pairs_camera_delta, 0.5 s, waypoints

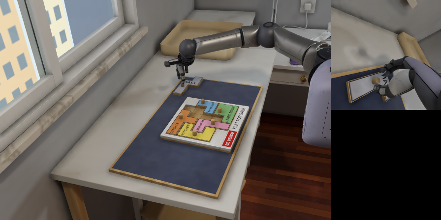R 70 -131 1535, 7 84 54, -16 -53 84, 30, tips 13 18 104, 20 61 105, 6 61 105, -8 34 55. Base. Camera 786, -7 -84 -54

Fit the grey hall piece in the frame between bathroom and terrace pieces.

position x=+1 y=+14 z=+9 rotation rx=+0.1 ry=+0.0 rz=+0.0 grip=-23 thumb thumb_x=+0 thumb_y=+11 thumb_z=+1 index index_x=+0 index_y=-13 index_z=+0 middle middle_x=+0 middle_y=-13 middle_z=+0 ring ring_x=+0 ring_y=+0 ring_z=+0 | base forward=+0 left=+0 turn_left=+0.0
